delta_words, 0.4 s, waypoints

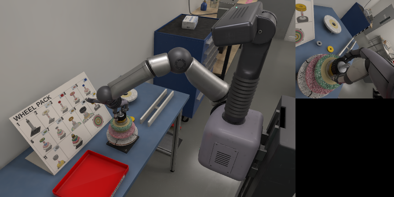R -126 632 744, 0 100 0, 43 0 90, 48, tips 13 9 105, 20 69 105, 5 69 105, -8 34 55. Base. Camera 806, 0 59 81, 100 0 0

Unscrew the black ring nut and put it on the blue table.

R away 1 ccw 31 close 17t501526495i499490499m499490497r500500497 B500500500
